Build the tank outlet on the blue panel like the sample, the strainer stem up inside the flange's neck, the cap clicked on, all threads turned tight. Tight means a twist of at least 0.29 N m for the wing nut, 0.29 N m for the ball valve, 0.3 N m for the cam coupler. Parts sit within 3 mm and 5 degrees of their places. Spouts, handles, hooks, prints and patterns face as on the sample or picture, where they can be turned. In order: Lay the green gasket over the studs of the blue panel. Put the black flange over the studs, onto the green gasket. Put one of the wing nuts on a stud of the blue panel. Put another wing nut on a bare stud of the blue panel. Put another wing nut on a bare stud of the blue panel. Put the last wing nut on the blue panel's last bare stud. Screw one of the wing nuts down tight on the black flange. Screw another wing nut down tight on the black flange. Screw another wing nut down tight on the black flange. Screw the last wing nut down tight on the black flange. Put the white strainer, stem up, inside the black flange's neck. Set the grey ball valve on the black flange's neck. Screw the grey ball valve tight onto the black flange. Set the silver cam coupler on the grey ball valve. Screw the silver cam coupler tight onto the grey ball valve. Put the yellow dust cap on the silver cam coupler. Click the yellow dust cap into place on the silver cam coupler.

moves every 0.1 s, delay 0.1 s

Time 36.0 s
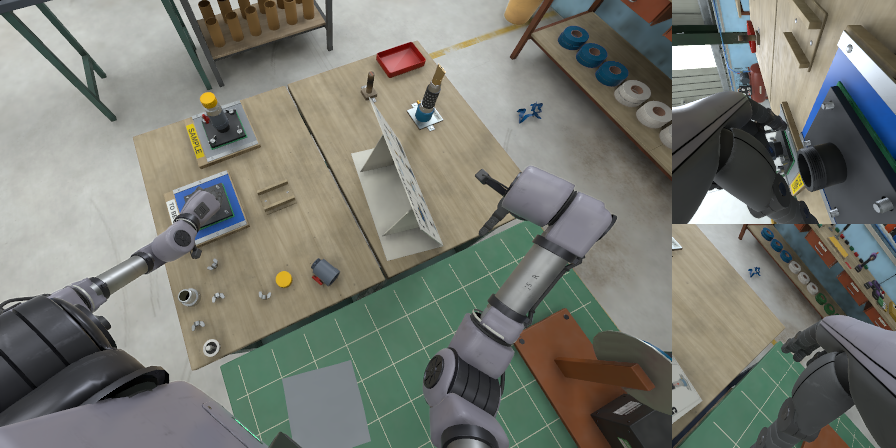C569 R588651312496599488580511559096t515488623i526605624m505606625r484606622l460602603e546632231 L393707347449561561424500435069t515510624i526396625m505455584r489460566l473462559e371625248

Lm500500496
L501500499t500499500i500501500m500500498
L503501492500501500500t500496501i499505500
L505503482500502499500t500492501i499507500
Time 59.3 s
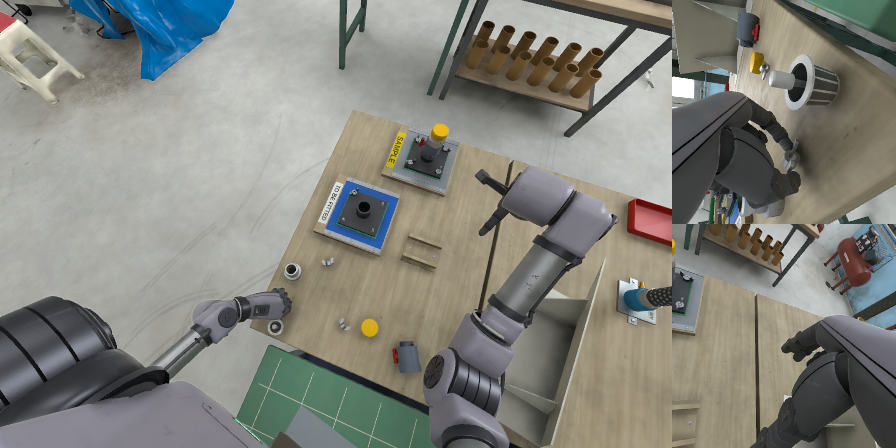C569 R590653312496599488580511559096t515488623i526605624m505606625r484606622l460602603e547634232 L457728279518581555404502529010t515468623i523430625m505456566r488459559l472461554e394636208

Lt501492498i499508499m500499498r500499498l500499498
Lt500494499i499507499m500499498r500499498
L500498501
L500492501t501494498i500507498r500499499
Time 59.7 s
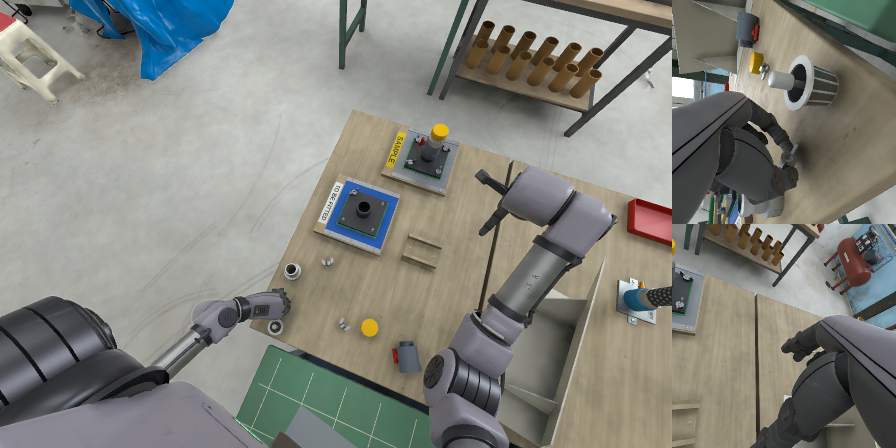C569 R590653312496599488580511559096t515488623i526605624m505606625r484606622l460602603e547634232 L457728279518581555404502529003t515463623i522434625m505455563r488458556l472460551e395636208

L501484502499499500500t502494499
L505477506494496497500t502497500i500503500
L510474510489493494500t501499500i500501500m500500502r500501502l500501501
L512476514487491492500
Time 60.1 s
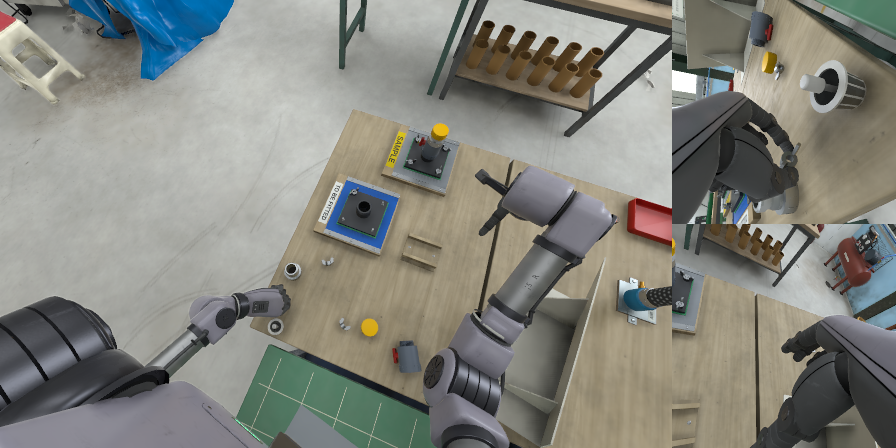C569 R590653312496599488580511559096t515488623i526605624m505606625r484606622l460602603e547634232 L458721280519584551404506526003t515463624i522434625m505455563r488457556l472460551e393634207

L513480515486490491500t501497499i500504499m500501503r500501503l500501502
L513483515485489491500
L513484516485489492500
L514486516486489492500m500500501
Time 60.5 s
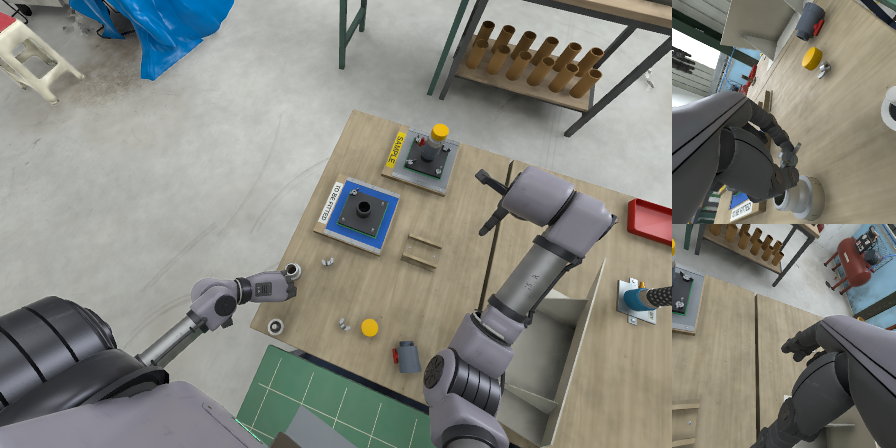C569 R590653312496599488580511559096t515488623i526605624m505606625r484606622l460602603e547634232 L464714286522591536403521509003t515463624i522434625m505456566r488458559l472461553e391635213

L514489517486489492500i500503499
L513492519485489493500
L513495520485489493500
L513497521486489493500
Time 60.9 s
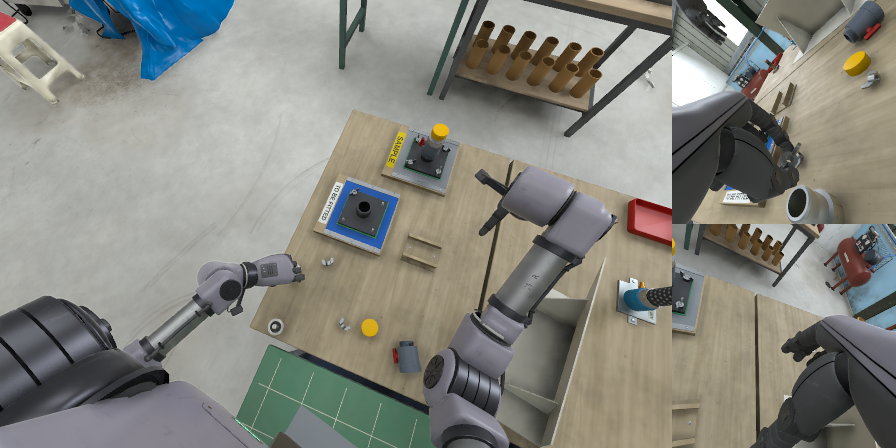C569 R590653312496599488580511559096t515488623i526605624m505606625r484606622l460602603e547634232 L470709293528594521406530488003t515463624i522434625m505456567r488458559l472461553e391638220

L513499521486489494500
L513500522486489494500
L513501522486489494500
L513501522485489494500
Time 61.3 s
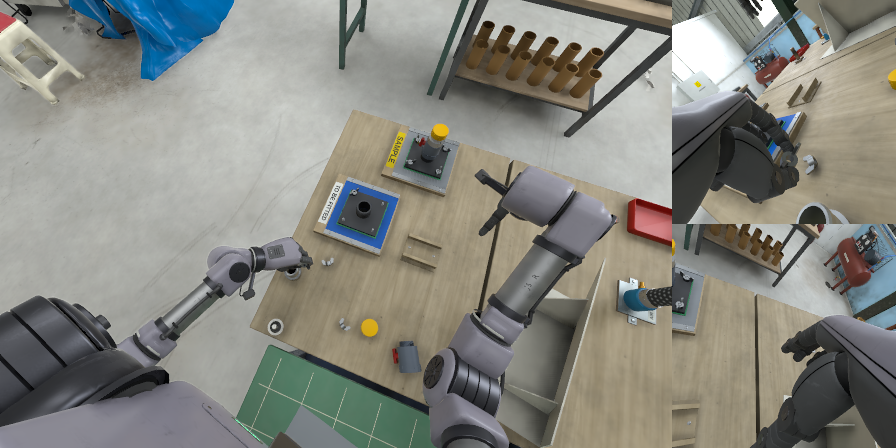C569 R590653312496599488580511559096t515488623i526605624m505606625r484606622l460602603e547634232 L475709301534594506412534467003t515463624i522434625m505456567r488458559l472461553e395643228

L514501522485488494500
L513502522486488494500
L513503521486489494500
L513503522485489494500
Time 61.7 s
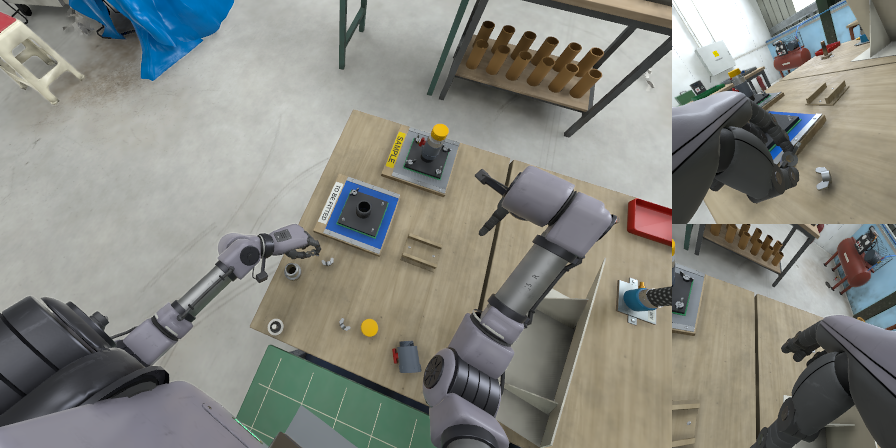C569 R590653312496599488580511559096t515488623i526605624m505606625r484606622l460602603e547634232 L480710308541591494421533448003t515463624i522434625m505456567r488458559l472461553e400647235

L513503522485489495500
L513504521485488495500
L513504521486488495500
L514504522486488495500
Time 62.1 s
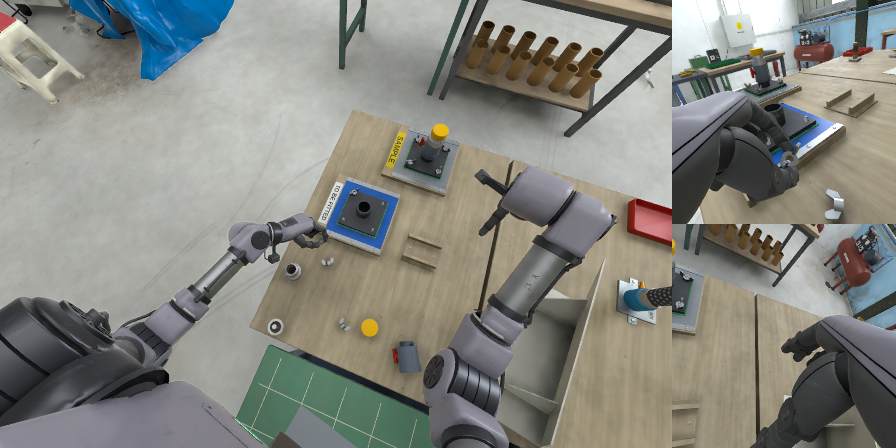C569 R590653312496599488580511559096t515488623i526605624m505606625r484606622l460602603e547634232 L487711318551584481435524428003t515463624i522434625m505456567r488458559l472461553e407650243

L513504522486489495500
L513505522485489494500
L513505521485488494500t500496499i500503500
L514505521485488495500t501495499i500504500
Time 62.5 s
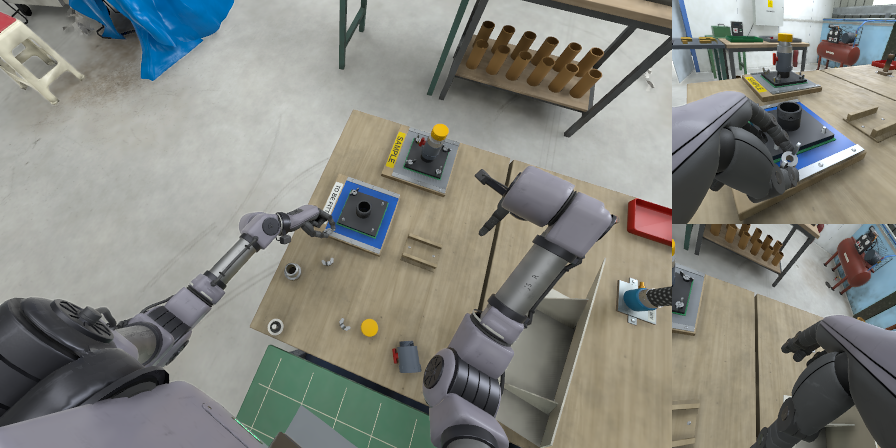C569 R590653312496599488580511559096t515488623i526605624m505606625r484606622l460602603e547634232 L493712327562574473449512415003t515463624i522434625m505456567r488458559l472461553e414651251

L514506521485488495500t501496499
L514507521486488495500t501497499i500503499
L513508521486489496500
L512507517488491497500t501496499i500505499m500500499
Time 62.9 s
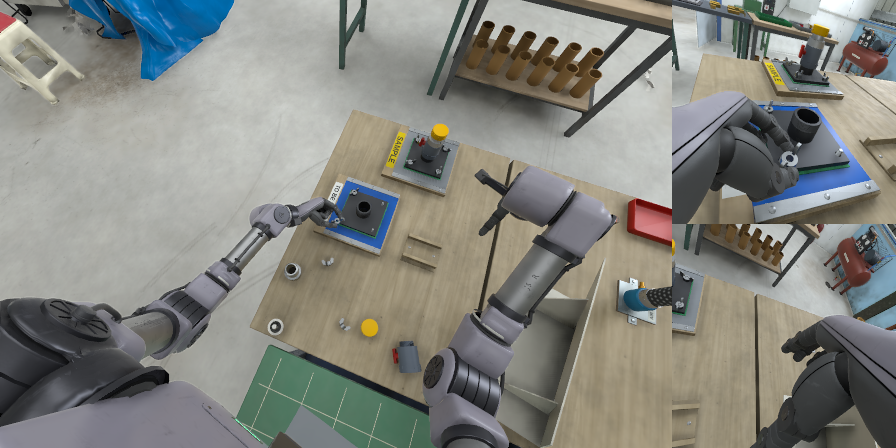C569 R590653312496599488580511559096t515488623i526605624m505606625r484606622l460602603e547634232 L499715335572563470464496407003t515463624i522434625m505456567r488458559l472461553e422652258

L509505512491493498500t501495499i500506499r500500499
L505503506495495499500t501496499i500505499m500500498l500500499
Lt501497499i500503499m500500499
Lm500500501l500501500
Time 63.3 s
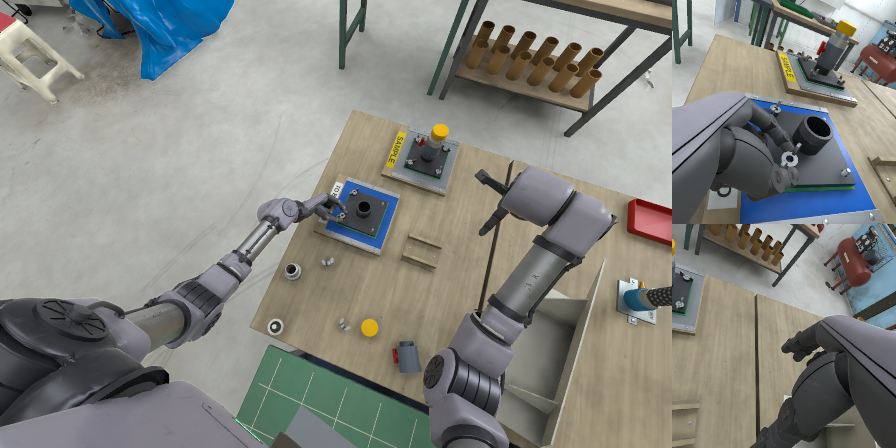C569 R590653312496599488580511559096t515488623i526605624m505606625r484606622l460602603e547634232 L503716339576557469472486405002t515463624i522434625m505456565r488458558l472461553e428652263

Lr500500501l500500501
Lt501496499
L500501500502500502500
L501501500504500505500
L502502499506500508500
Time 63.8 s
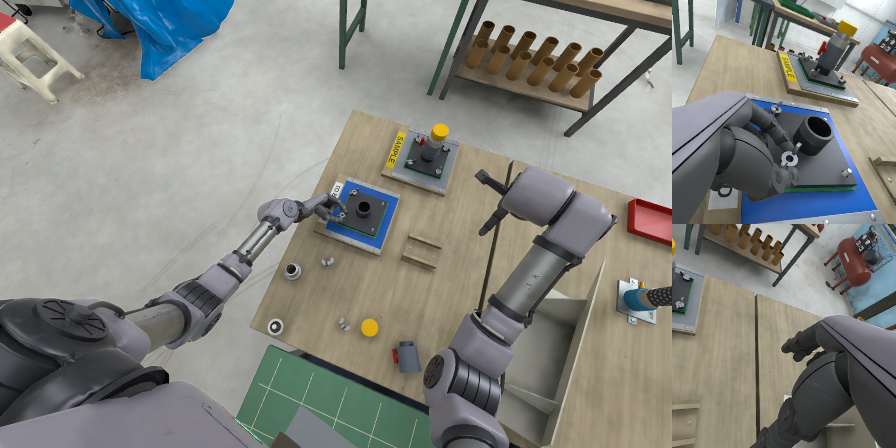C569 R590653312496599488580511559096t515488623i526605624m505606625r484606622l460602603e547634232 L502716339575558470473487405003t515462624i522434625m505456567r488458559l473461554e429652263

L503502498507501510500
L502505498506501509500
L501507499504500506500
L500510500
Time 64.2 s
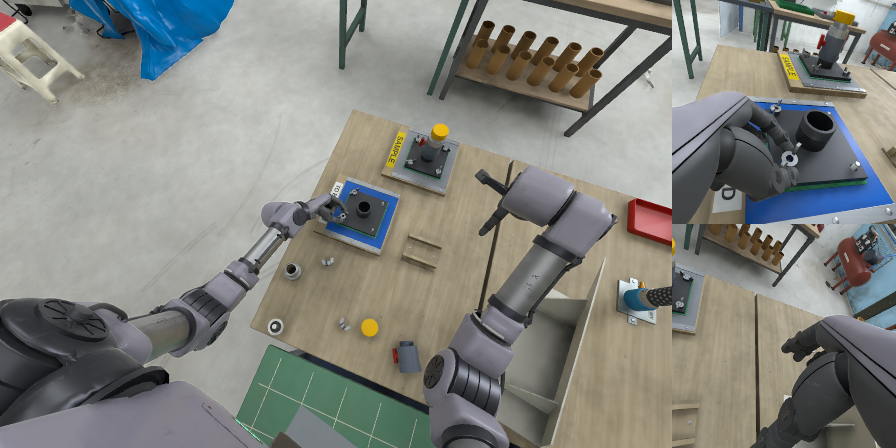C569 R590653312496599488580511559096t515488623i526605624m505606625r484606622l460602603e547634232 L503718339568569475473491404002t515462624i522434625m505456567r488458559l473461554e432653259

L500509500501500501500
L500506500
hold
hold
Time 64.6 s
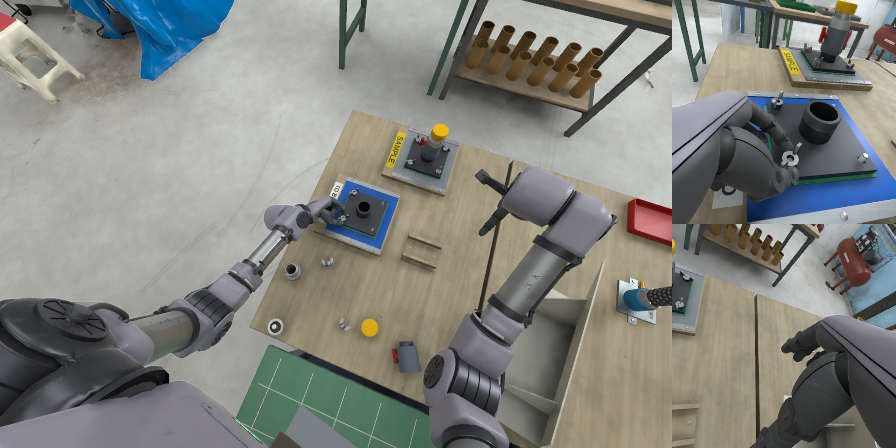C569 R590653312496599488580511559096t515488623i526605624m505606625r484606622l460602603e547634232 L503721339566572476473493404002t515462624i522434625m505456567r488458559l473461554e434653259

hold
Lt500498500i500502500
Lt499500500i500501500
Lt500501500i500499500
L500500500
Lt500501500i500499500
Lt500502500i500499500
Lt500506500i500495500
Lt500511500i501494500m500500504r500501503l500501503
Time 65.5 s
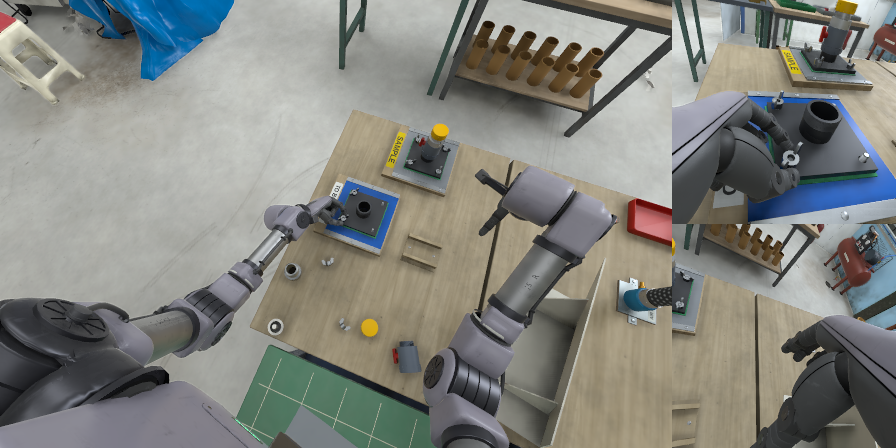C569 R590653312496599488580511559096t515488623i526605624m505606625r484606622l460602603e547634232 L503722339566572476473493404006t515465624i522432626m505456567r488458559l473461554e434653259

Lt500511500i500496500m500500505r500501505l500501504
Li500499500m500500506r500501505l500501504
Li500501500r500501504l500501503
Li500502500
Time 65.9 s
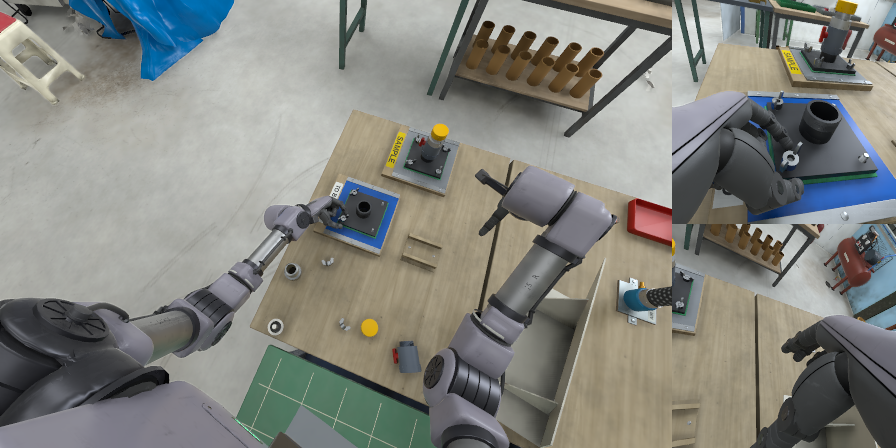C569 R590653312496599488580511559096t515488623i526605624m505606625r484606622l460602603e547634232 L503721339566572476473493404019t515476624i523427626m505456572r489459564l473462558e434653259

Li500503500m500500501
Li500502500
L499496501
L497489501
L494477502
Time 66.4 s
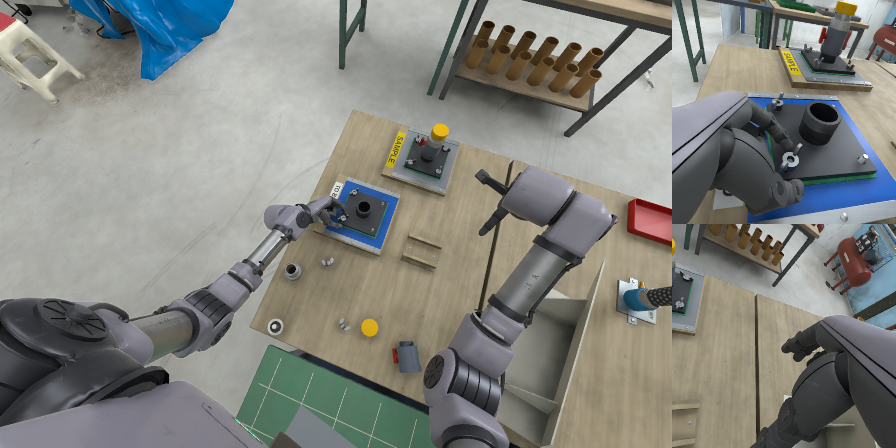C569 R590653312496599488580511559096t515488623i526605624m505606625r484606622l460602603e547634232 L503721339566572476473493404018t515476624i523430626m505456574r489460566l473463559e434653259

L493464502501501498500
L494461502
L497469501501502497500
L500482500
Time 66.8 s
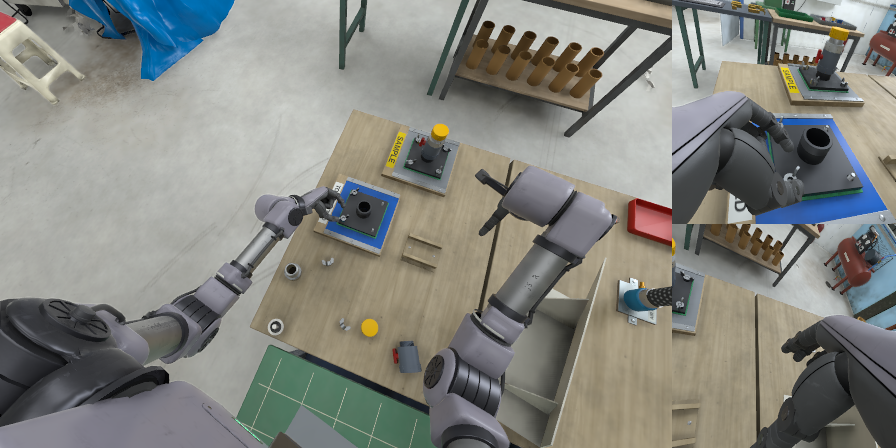C569 R590653312496599488580511559096t515488623i526605624m505606625r484606622l460602603e547634232 L500707340567571477472494404018t515476624i523430626m505456574r489460566l473463559e428653256

L500492500
hold
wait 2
B500498500
B502492499
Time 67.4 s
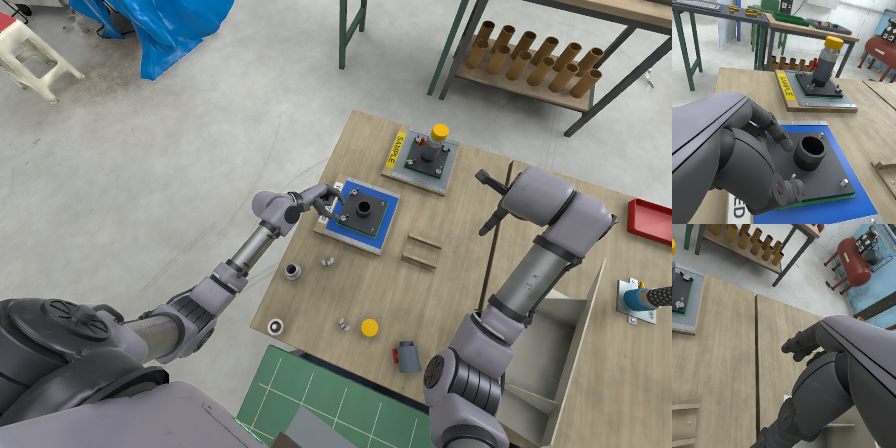C569 R590653312496599488580511559096t515488623i526605624m505606625r484606622l460602603e547634232 L500703340568570476471495404018t515476624i523430626m505456574r489460566l473463559e425653256

B504482499
B507473498
B509463497
B511455497
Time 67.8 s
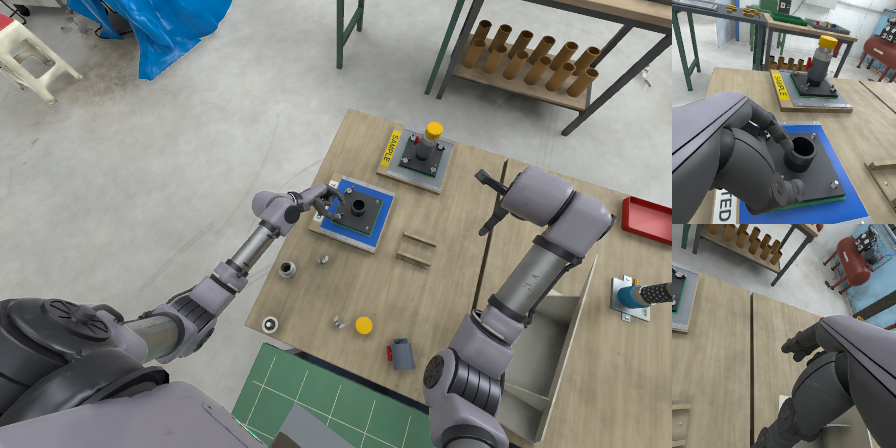C568 R596649313496599488581511558096t515488623i526605624m505606625r484606622l460602603e553630233 L506699341568570476471495404018t515476624i523430626m505456574r489460566l473463559e431649257

B513448497
B514443496
B515437495
B516432495
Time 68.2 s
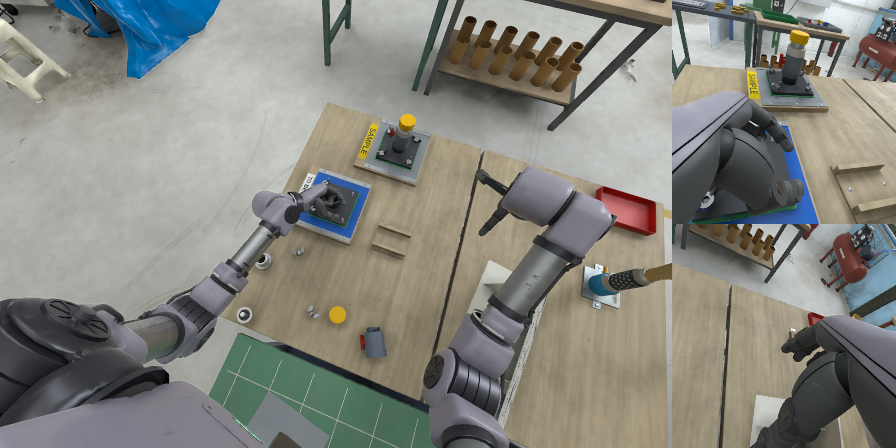C569 R595652311496599488580511559096t515488623i526605624m505606625r484606622l460602603e552632231 L504702339568570476471495404018t515476624i523430626m505456574r489460566l473463559e430651255

B517430495
B517428495
B517428495
B517432495
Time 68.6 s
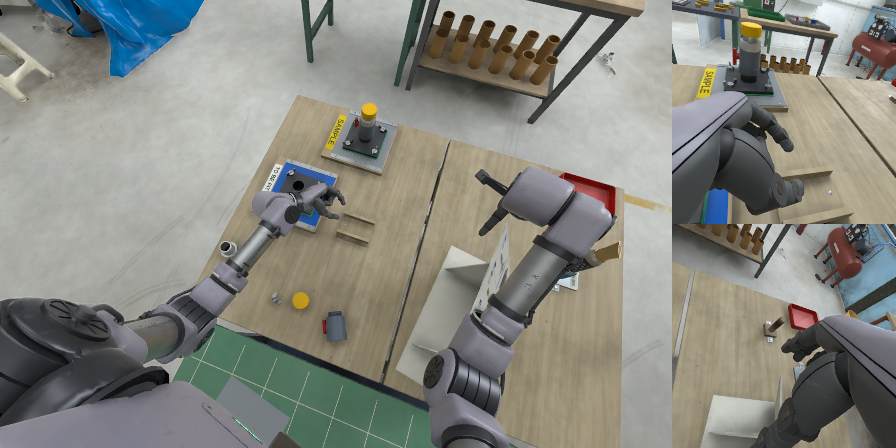C569 R595655308496599488580511558096t515488623i526605624m505606625r484606622l460602603e552635227 L505705335568570476471495404018t515476624i523430626m505456574r489460566l473463559e430654251

B517434495
B515437496
B514442496
B512449496
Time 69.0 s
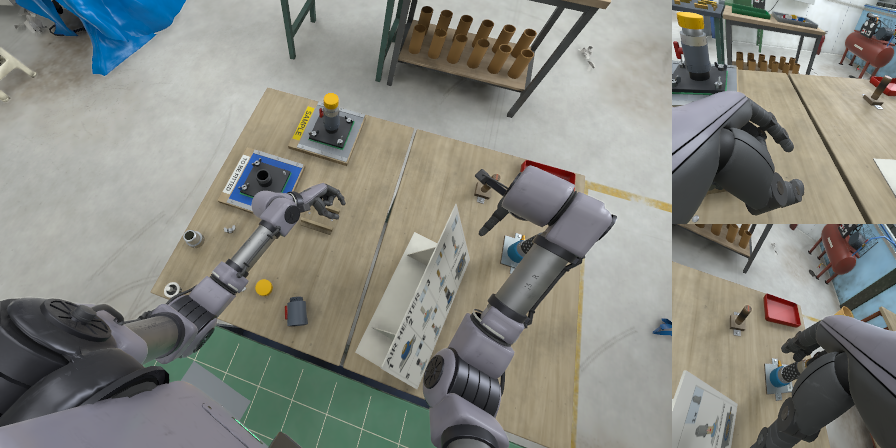C569 R592652308496599488582511557096t515488623i526605624m505606625r484606622l460602603e547633228 L503702337567570475469495405018t515476624i523430626m505456574r489460566l473463559e426652255

B510458497
B508466498
B506475498
B504484499
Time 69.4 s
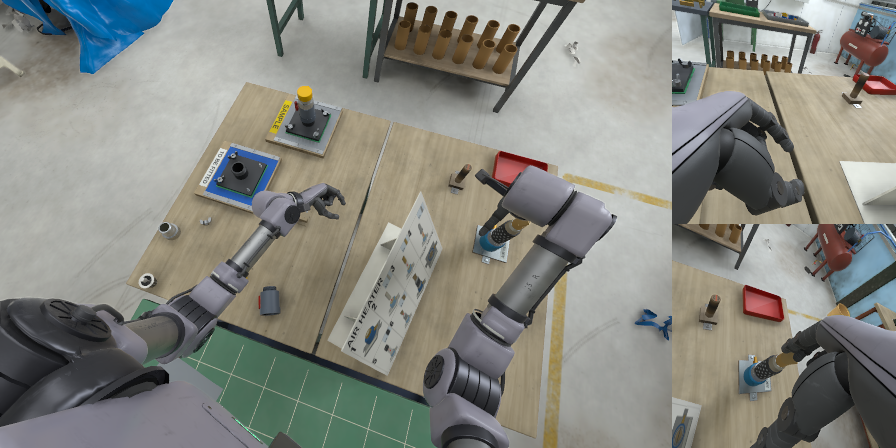C569 R595652313496599488580511559096t515488623i526605624m505606625r484606622l460602603e552633232 L505702340568570476471495404018t515476624i523430626m505456574r489460566l473463559e430652256

hold
hold
hold
hold
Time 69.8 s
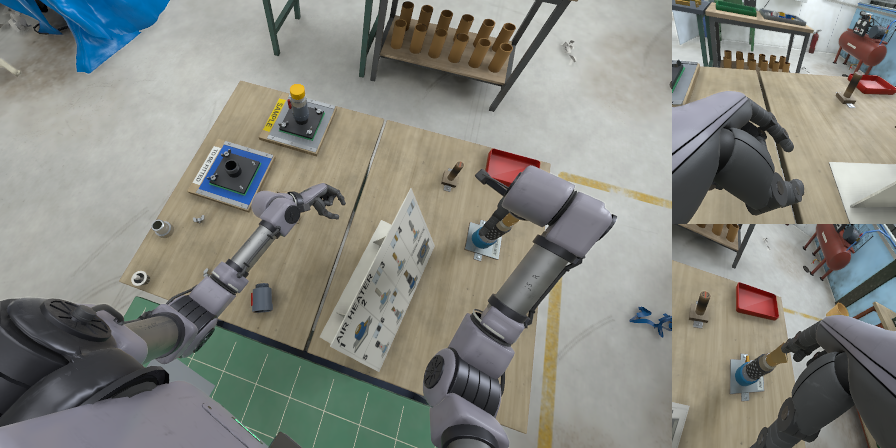C570 R590652312496599488580511559096t515488623i526605624m505606625r484606622l460602603e547633231 L499703339568570477472495404018t515476624i523430626m505456574r489460566l473463559e425652255

hold
hold
hold
L493501497499499503500t500505500i501496500
L485503494498497507500t500508500i501492500
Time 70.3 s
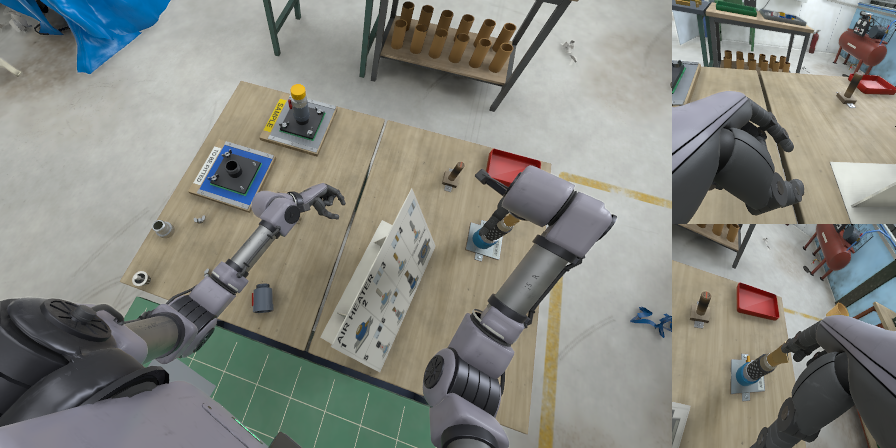C569 R590652312496599488580511559096t515488623i526605624m505606625r484606622l460602603e547633231 L500702339568570476472495404018t515476624i523430626m505456574r489460566l473463559e425652255

L475505491496495512500t500511500i501490500
L469505488495494515500t500511500i501490500
L466505487495494516500
L465506486495493517500
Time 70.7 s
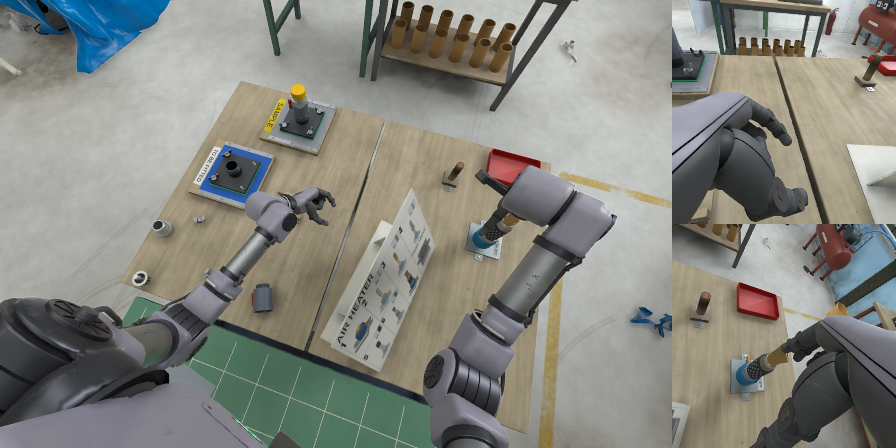C569 R590652312496599488580511559096t515488623i526605624m505606625r484606622l460602603e547633231 L490704336558578477479487403034t515487624i524420626m505456574r489460566l473463559e422652250

L466506486495492517500
L467505486496492517500
L467505486496492517500
L467506486496492517500
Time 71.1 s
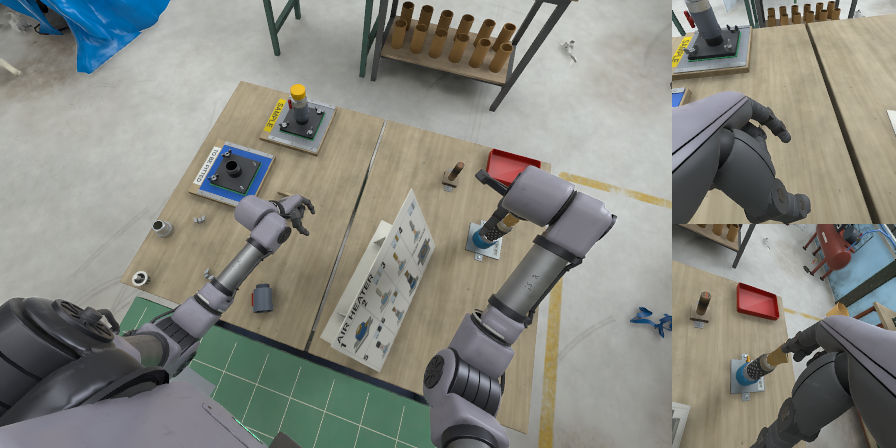C569 R590652312496599488580511559096t515488623i526605624m505606625r484606622l460602603e547633231 L475707330541588476494477403040t515491624i524416626m505456574r489460566l473463559e418652244

L466506486495492517500
L467505485495492517500
L468504486496492517500
L468505485496492517500
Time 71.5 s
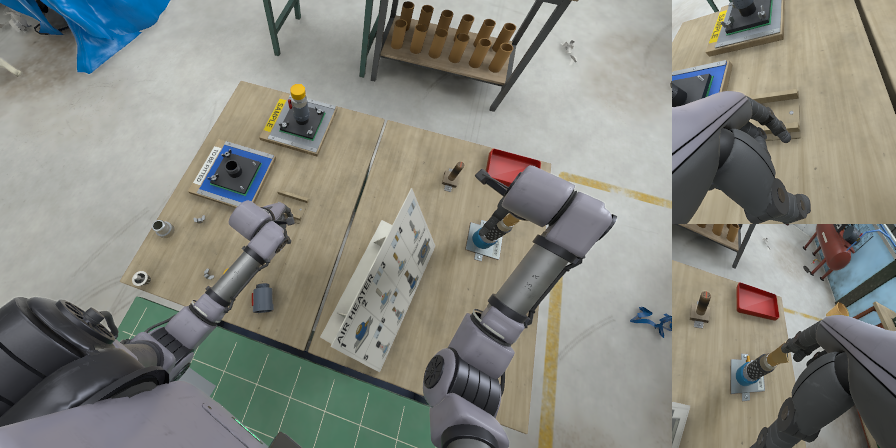C569 R590652312496599488580511559096t515488623i526605624m505606625r484606622l460602603e547633231 L461709324523594474511471405040t515491624i524416626m505456574r489460566l473463559e416651239

L467506485496491517500
L467505486496491517500
L468505486496492517500
L467505485496492517500
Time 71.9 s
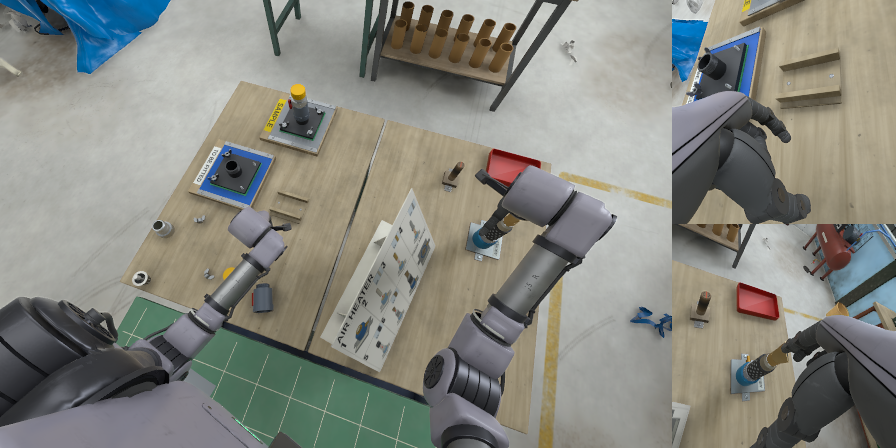C569 R590652312496599488580511559096t515488623i526605624m505606625r484606622l460602603e547633231 L447711318504596471530471409040t515491624i524416626m505456574r489460566l473463559e416651236

L468505485496491517500
L468505485496491517500
L469505486496492517500
L468506486496492517500
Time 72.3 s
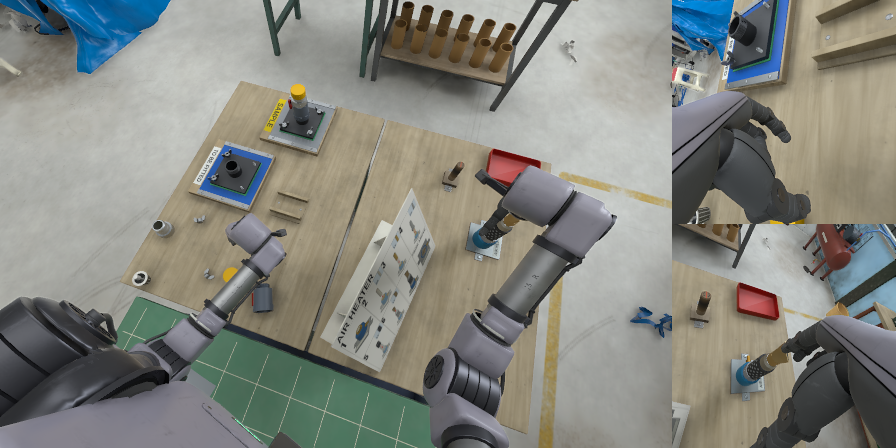C569 R590652312496599488580511559096t515488623i526605624m505606625r484606622l460602603e547633231 L434713312487593466545475414040t515491624i524416626m505456574r489460566l473463559e416651234

L468506486497491517500
L468506485497491517500
L469507485497492517500
L468508485497492517500
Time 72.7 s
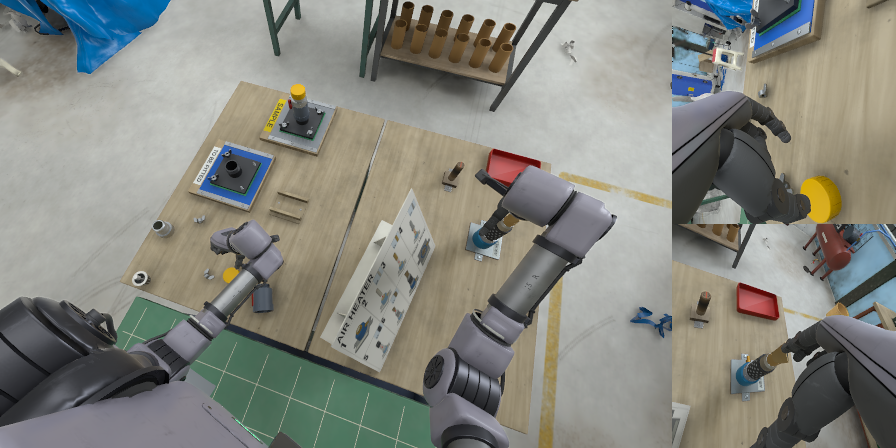C569 R590652312496599488580511559096t515488623i526605624m505606625r484606622l460602603e547633231 L419715305469585458562485423040t515491624i524416626m505456574r489460566l473463559e415651234

L468509485497492517500
L469510485497492516500
L475510488498493513500
L482508491499495510500
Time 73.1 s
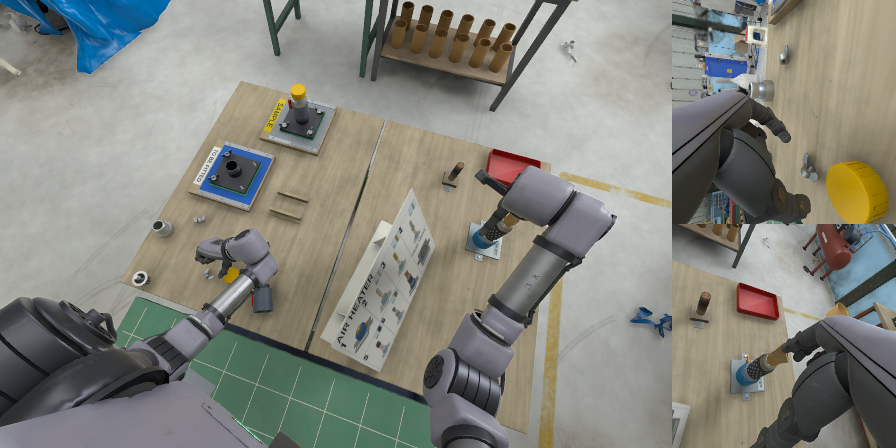C569 R590652312496599488580511559096t515488623i526605624m505606625r484606622l460602603e547633231 L405718298455574450573498431040t515491624i524416626m505456574r489460566l473463559e415651236

L490505495499498506500
hold
L500500500500500500500
hold
